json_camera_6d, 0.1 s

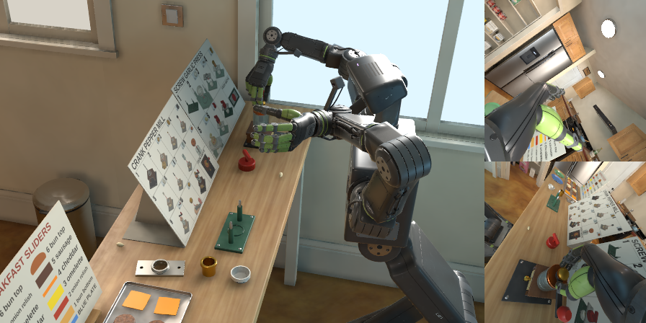R 69 -209 2331, 0 83 56, -50 49 -72, 30, tips 15 24 124, 24 69 125, 7 70 125, -10 40 66, -22 39 60. L 35 -93 1484, -98 -17 -6, 2 -48 88, 96, tips 15 12 123, 21 -106 124, 4 -106 125, -13 -107 122, -28 -104 102. Base. Camera 1291, 1 -83 -56
{"right": {"position": [0.069, -0.209, 2.331], "rotation": [0.868, 0.278, -0.412, -0.497, 0.486, -0.719], "gripper": 0.030, "thumb": [0.015, 0.024, 0.124], "index": [0.024, 0.069, 0.125], "middle": [0.007, 0.070, 0.125], "ring": [-0.010, 0.040, 0.066], "little": [-0.022, 0.039, 0.060]}, "left": {"position": [0.035, -0.093, 1.484], "rotation": [0.178, -0.861, -0.477, 0.025, -0.481, 0.877], "gripper": 0.096, "thumb": [0.015, 0.012, 0.123], "index": [0.021, -0.106, 0.124], "middle": [0.004, -0.106, 0.125], "ring": [-0.013, -0.107, 0.122], "little": [-0.028, -0.104, 0.102]}, "base": [0.000, 0.000, 0.000]}

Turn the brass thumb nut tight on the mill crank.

{"right": {"position": [0.067, -0.209, 2.329], "rotation": [0.992, 0.073, -0.103, -0.127, 0.550, -0.825], "gripper": 0.031, "thumb": [0.015, 0.024, 0.124], "index": [0.024, 0.069, 0.125], "middle": [0.007, 0.069, 0.125], "ring": [-0.010, 0.040, 0.065], "little": [-0.021, 0.039, 0.060]}, "left": {"position": [0.034, -0.093, 1.484], "rotation": [0.177, -0.860, -0.479, 0.025, -0.483, 0.875], "gripper": 0.096, "thumb": [0.015, 0.012, 0.123], "index": [0.021, -0.106, 0.124], "middle": [0.004, -0.106, 0.125], "ring": [-0.013, -0.107, 0.122], "little": [-0.028, -0.104, 0.102]}, "base": [0.000, 0.000, 0.000]}
